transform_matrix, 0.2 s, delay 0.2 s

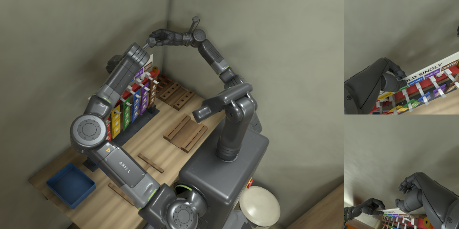R 552 -344 442, 1 100 1, 100 -1 4, 24, tips 15 27 125, 21 66 126, 4 66 125, -13 67 122, -28 69 109. L 530 -115 405, 5 -22 -97, -100 -1 -5, 0, tips 15 -40 125, 23 -54 126, 6 -55 125, -10 -43 56, -22 -42 51. Base. Camera -53 493 1127, 32 -59 -74, -80 -58 11
right matrix: -0.042 0.999 0.005 0.552 -0.012 -0.006 1.000 -0.344 0.999 0.042 0.012 0.442; gripper: 0.024; thumb: 0.015 0.027 0.125; index: 0.021 0.066 0.126; middle: 0.004 0.066 0.125; ring: -0.013 0.067 0.122; little: -0.028 0.069 0.109
left matrix: 0.003 -0.999 0.048 0.530 -0.975 -0.013 -0.224 -0.115 0.224 -0.046 -0.974 0.405; gripper: 0.000; thumb: 0.015 -0.040 0.125; index: 0.023 -0.054 0.126; middle: 0.006 -0.055 0.125; ring: -0.010 -0.043 0.056; little: -0.022 -0.042 0.051
base: 0.000 0.000 0.000

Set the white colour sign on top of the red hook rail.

right index: 0.021 0.067 0.126
left matrix: 0.003 -0.999 0.047 0.530 -0.975 -0.013 -0.223 -0.114 0.223 -0.046 -0.974 0.395; thumb: 0.018 -0.059 0.118; index: 0.021 -0.044 0.122; middle: 0.006 -0.046 0.121; ring: -0.011 -0.043 0.055
